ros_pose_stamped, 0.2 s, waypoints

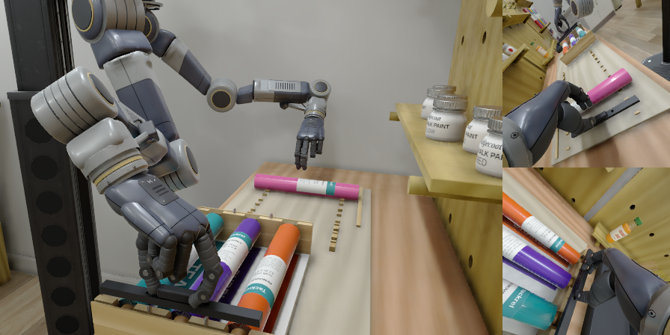R 210 -587 128, -2 -9 -100, 91 -42 2, 42, tips 15 18 124, 24 75 125, 7 75 125, -10 43 56, -22 42 51. L 540 58 80, -5 -10 -99, 41 90 -12, 21, tips 15 -29 125, 24 -64 125, 6 -65 125, -10 -40 66, -22 -39 60. Base. Camera 242 -980 395, 13 95 -29, 99 -13 2
right_pose: {position: {x: 0.2105, y: -0.5868, z: 0.1276}, orientation: {x: 0.842, y: 0.537, z: -0.034, w: 0.032}}
right_gripper: {position: 0.0416}
right_thumb: {thumb_x: 0.0149, thumb_y: 0.0183, thumb_z: 0.1243}
right_index: {index_x: 0.0240, index_y: 0.0750, index_z: 0.1252}
right_middle: {middle_x: 0.0067, middle_y: 0.0747, middle_z: 0.1252}
right_ring: {ring_x: -0.0101, ring_y: 0.0435, ring_z: 0.0555}
right_little: {little_x: -0.0222, little_y: 0.0422, little_z: 0.0508}
left_pose: {position: {x: 0.5400, y: 0.0581, z: 0.0800}, orientation: {x: -0.212, y: -0.975, z: 0.057, w: 0.015}}
left_gripper: {position: 0.0211}
left_thumb: {thumb_x: 0.0153, thumb_y: -0.0286, thumb_z: 0.1249}
left_index: {index_x: 0.0242, index_y: -0.0643, index_z: 0.1253}
left_middle: {middle_x: 0.0063, middle_y: -0.0652, middle_z: 0.1254}
left_ring: {ring_x: -0.0101, ring_y: -0.0398, ring_z: 0.0658}
left_little: {little_x: -0.0216, little_y: -0.0391, little_z: 0.0598}
base: {forward: 0.0000, left: 0.0000, turn_left: 0.000}

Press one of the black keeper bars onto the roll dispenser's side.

right_pose: {position: {x: 0.2105, y: -0.5871, z: 0.1277}, orientation: {x: 0.841, y: 0.539, z: -0.034, w: 0.035}}
right_gripper: {position: 0.0269}
right_thumb: {thumb_x: 0.0174, thumb_y: 0.0371, thumb_z: 0.1212}
right_index: {index_x: 0.0226, index_y: 0.0648, index_z: 0.1232}
right_middle: {middle_x: 0.0059, middle_y: 0.0662, middle_z: 0.1230}
right_ring: {ring_x: -0.0102, ring_y: 0.0437, ring_z: 0.0553}
right_little: {little_x: -0.0218, little_y: 0.0423, little_z: 0.0509}
left_pose: {position: {x: 0.5401, y: 0.0581, z: 0.0798}, orientation: {x: -0.212, y: -0.975, z: 0.057, w: 0.015}}
left_thumb: {thumb_x: 0.0154, thumb_y: -0.0287, thumb_z: 0.1249}
left_index: {index_x: 0.0242, index_y: -0.0642, index_z: 0.1253}
left_middle: {middle_x: 0.0062, middle_y: -0.0655, middle_z: 0.1250}
left_ring: {ring_x: -0.0102, ring_y: -0.0398, ring_z: 0.0657}
left_little: {little_x: -0.0214, little_y: -0.0391, little_z: 0.0600}
base: {forward: -0.0001, left: 0.0001, turn_left: 0.000}
